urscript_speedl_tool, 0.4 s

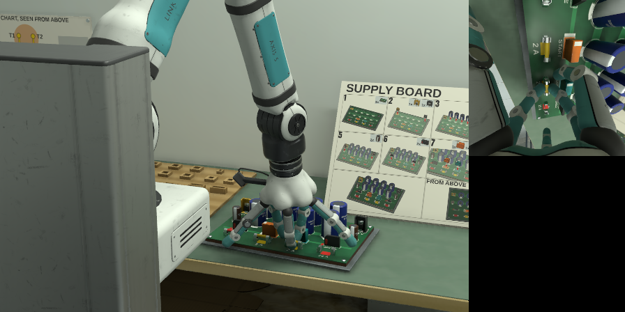R 104 573 1315, 10 98 17, 98 -13 17, 152, tips 0 -125 122, 29 -10 146, 6 7 148, -69 95 129, -9 -4 148. Base. Camera 607, 0 30 96, 100 1 0

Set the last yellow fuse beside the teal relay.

speedl(in_tool([0.000, 0.000, 0.000, 0.00, 0.00, 0.00]), a=5)
rq_move(6)
set_thumb([0.000, -0.002, -0.003])
set_index([0.000, 0.000, 0.000])
set_middle([0.014, 0.014, 0.008])
set_ring([0.000, 0.000, 0.000])
set_little([-0.019, -0.009, 0.007])
set_base([0.000, 0.000, 0.000])
